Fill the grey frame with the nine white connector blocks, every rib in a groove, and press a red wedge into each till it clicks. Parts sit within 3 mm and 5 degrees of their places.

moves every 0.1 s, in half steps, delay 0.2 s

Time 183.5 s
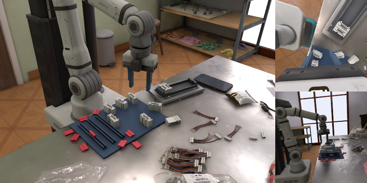C532 R503616444500600501588500453055e430538498

R483520493500542500500
R490522497500522500500
R497522498500508500500
R498520499
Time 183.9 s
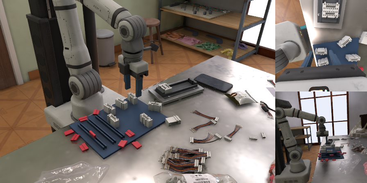C532 R497620442501600501558500419055e429538501

hold
R500504500
hold
hold
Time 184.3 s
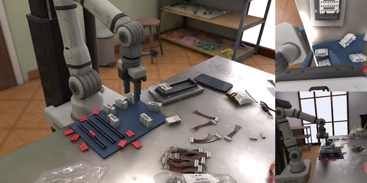C532 R497624442501600501555501417055e430538501

hold
R499500497
R498500495499500502460
R499500497499500502460
R500500500500500500460
R500500500500500500460
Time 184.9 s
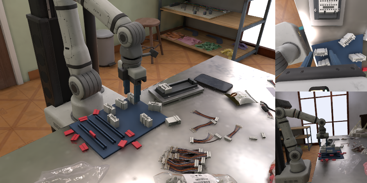C532 R496624441500600501555501417054e430538501

R500500500500500500490
R500500500500500500490
R500498500500500500490
R500488500
R500476500
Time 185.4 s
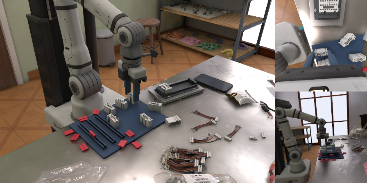C532 R496624441500600501555501417043e430538500

R505470503498488499500
R511470504500472500500
R523472508500450500500
R530476512500430500500
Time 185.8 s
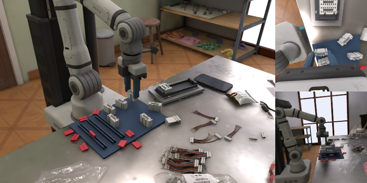C532 R497620442501600500558500419043e429538501

R534478517500418500500
R537482516500414500500
R539486517500412500500
R539488517500410500500
